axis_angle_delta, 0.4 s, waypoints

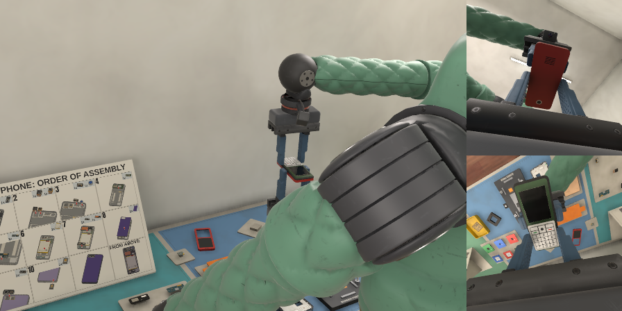R 585 -261 349, 0 0 -100, 47 88 0, 41. L 561 -248 322, 0 0 100, 46 89 0, 48. Base. Camera -190 804 942, 61 -68 -41, -73 -68 4

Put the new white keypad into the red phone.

right position: 0.0 0.0 0.0; gripper: 5.6
left position: 0.0 0.0 0.0; rotation: -0.99 -0.15 -0.06 0.1; gripper: 3.8
base: 0.0 0.0 0.0
